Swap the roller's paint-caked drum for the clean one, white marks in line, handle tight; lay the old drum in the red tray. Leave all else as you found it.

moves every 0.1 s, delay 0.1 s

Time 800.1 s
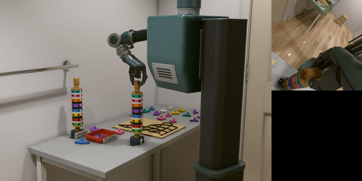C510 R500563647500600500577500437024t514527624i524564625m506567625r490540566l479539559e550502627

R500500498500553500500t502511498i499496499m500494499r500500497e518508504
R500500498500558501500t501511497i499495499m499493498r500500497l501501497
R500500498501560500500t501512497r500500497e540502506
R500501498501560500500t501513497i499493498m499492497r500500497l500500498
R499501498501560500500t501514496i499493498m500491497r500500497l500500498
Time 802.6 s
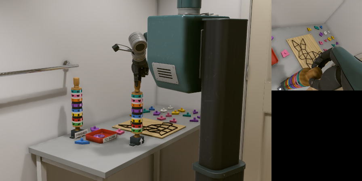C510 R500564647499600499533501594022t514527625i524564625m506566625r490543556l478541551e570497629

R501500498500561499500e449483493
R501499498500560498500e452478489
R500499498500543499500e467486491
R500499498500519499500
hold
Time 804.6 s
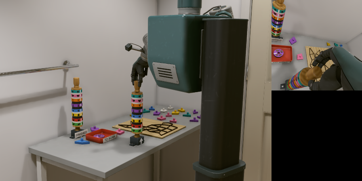C510 R500564646492600495450501586035t515522625i524571625m506572626r490541564l478540556e596491625

R499500500498462502500r500500502
R499499500498467502500r500500502l500500502e511502496
R500499500498469502500e507510499
R500499500499469501500e505523502
R500500500498468501500l501499501e502532504
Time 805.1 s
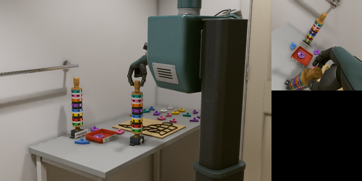C510 R500564647496599487406501535035t515522625i524571625m506572626r490541566l478540559e602496623

R500500499498466501500e494532506
R499500499498464501500e487530507
R499500498498458500500
R499500498497450499500
R498499498496444499500
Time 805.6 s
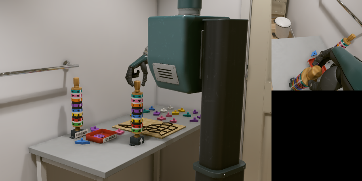C510 R500564647508598484408500460035t515522625i524571625m506572626r490541566l479539560e592509628

R497499497496441499500
R498499497497440498500
R499498497499440497500e426497499
R499498497500442496500
R500497497500447496500e446490490
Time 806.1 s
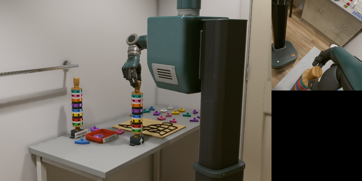C510 R500564647522598497491499400035t515522625i524571625m506572626r490541566l479539560e557511629

R500498497501450496500
R501497498502447496500e464469488
R501498497502443496500e473469490
R501497497502441497500
R502499497502444498500e502480498
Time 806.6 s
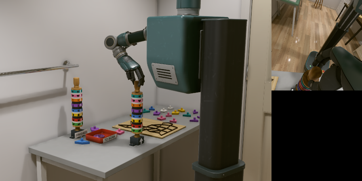C510 R500564646519596520573500431035t515522625i524571625m506572626r490541566l479539560e543499625

R502500498502464498500
R501499499501487499500
R499500499
R499500499500500500500
Rt500504500i499497500m500497500
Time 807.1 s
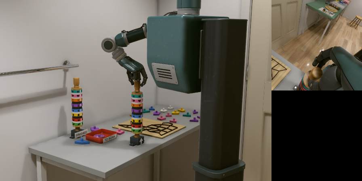C510 R500564647513596527591500458035t515522625i524571625m506572626r490541566l479539560e544495624

R499499497500501500500t500506500i499495500m500494500
Rt500506500
R498499498501502500500t500506500i500495500m500494500
R499499498501502500500t500501499i500495500m500499499
R499500498500503500500t500502499i501500500m500498499
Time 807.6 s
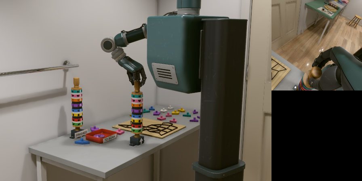C510 R500564646513595527589500455025t515527625i524566626m506568626r490541566l479539560e544495624

R499500498500506500500t501507498i500498499m500495498r500500499l500500499
R499500499501516499500t501514496i499495498m500492497r500500497l500500497
R499500499502527499500t502517496i498492498m499490497l501500497
R499500499503542498500r500500497e485510497
R499500499503553496500r500500497l501501497e485510495
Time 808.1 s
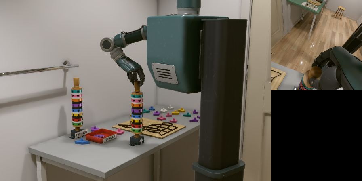C510 R500564647525595521565499424023t515528624i523565625m506566625r490540563l479539557e540499623

R498500500503558496500m500492497e492513498
R499500501502559496500r500500497
R501500501501559495500t501516495r500500497l500500498
R502501501500559495500e534509512
R502501500499559495500r500501497l500500498
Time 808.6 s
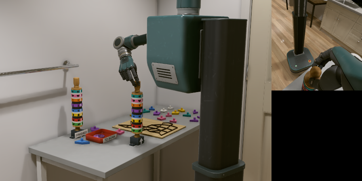C510 R500564647538591485464500407023t515528624i523565625m506566625r491540559l479540553e547505626

R503502500498559496500e568510513
R504502500498560497500
R504502499497560498500m500494498r499501498l500501499
R505501498497560499500
R505502497497558499500
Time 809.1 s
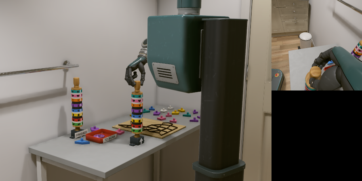C510 R500564647505587452401500490023t515528624i523565625m506566625r490542556l479541552e587506629

R504502496497551501500
R503502496498544501500r500501499l500501499e543488484
R503502496498539501500e531484486
R502501495499530501500e521484489
R501501495499520501500e511485493
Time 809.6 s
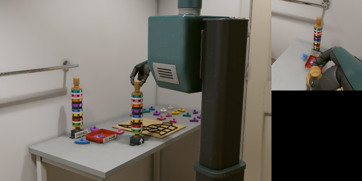C510 R500564647465584459424500565023t515529624i523566626m506567625r490543555l478542551e609500621

R500501496499515501500
R500501496500515501500
R501501496500515500500e500484497
R500501495499515500500e501494498
R500501495499515501500e506507498
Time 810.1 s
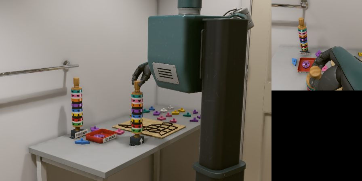C510 R500564646454583469445500583023t513529624i523566626m506567625r490543555l478542551e610492619

R500501497500514501500e510515498
Rt504515496i499492497m500491498
R500501498500503500500
hold
hold
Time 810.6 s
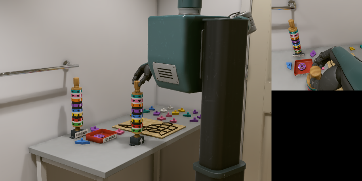C510 R501564646450582473453500588023t513529624i524566625m506568626r490543555l478542551e612496619

R500500499500501500500t505519495i498489497m500489497r500500501l500500501
R500500500500502500500t507532487i497482494m499482493
Rt509541480i497478491m499478490
R500500499500503500500t509542479i497478491e504507499
R500501498500511499500t509542479e504514500
R500500497501520499500r500501499
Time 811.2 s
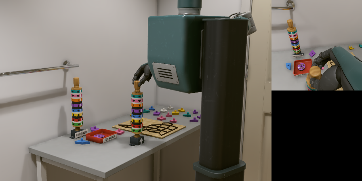C510 R501564646449583477460501591021t513529624i525564625m508567625r490543556l478542551e613499619

R500500497501526500500m497478490l501500499
R500500497501527501500
R500500498501526501500
R500500498501526501500e479500510
R500499498501525500500t512541480i495478491
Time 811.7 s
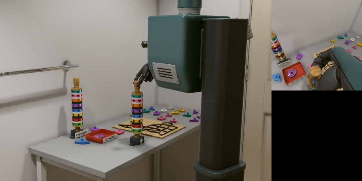C510 R500564646443582499498500600021t512530624i525564625m504567626r490543556l478542551e606502623

R501499497501525500500
R502499497500525500500
R503500497500525500500t514540481i498480492
R502500497500524500500e466498509
R502500497500523499500t516539482
